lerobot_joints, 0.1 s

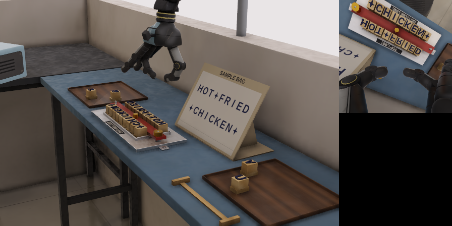R joints 26 37 0 110 -2 40 -106, 591 -257 128, -12 4 -99, 14 99 3, 36, tips 0 -31 158, 30 123 158, 0 28 160, -30 124 157. Torso joints 556. Camera -701 -1039 535, 82 47 -33, 50 -87 0
{"j1.pos": 25.9, "j2.pos": 37.5, "j3.pos": 0.5, "j4.pos": 109.6, "j5.pos": -1.5, "j6.pos": 40.2, "j7.pos": -106.1, "grip.pos": 23, "thumb_x.pos": 0.0, "thumb_y.pos": -30.6, "thumb_z.pos": 157.6, "index_x.pos": 30.3, "index_y.pos": 123.4, "index_z.pos": 158.2, "middle_x.pos": 0.0, "middle_y.pos": 28.4, "middle_z.pos": 160.1, "ring_x.pos": -30.3, "ring_y.pos": 124.3, "ring_z.pos": 157.1, "t1.pos": 556.5}

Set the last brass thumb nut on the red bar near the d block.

{"j1.pos": 25.4, "j2.pos": 39.9, "j3.pos": 1.5, "j4.pos": 107.1, "j5.pos": -3.8, "j6.pos": 40.2, "j7.pos": -109.3, "grip.pos": 23, "thumb_x.pos": 0.0, "thumb_y.pos": -30.6, "thumb_z.pos": 157.7, "index_x.pos": 30.3, "index_y.pos": 125.3, "index_z.pos": 156.4, "middle_x.pos": 0.0, "middle_y.pos": 27.6, "middle_z.pos": 160.1, "ring_x.pos": -30.3, "ring_y.pos": 123.7, "ring_z.pos": 157.4, "t1.pos": 556.5}
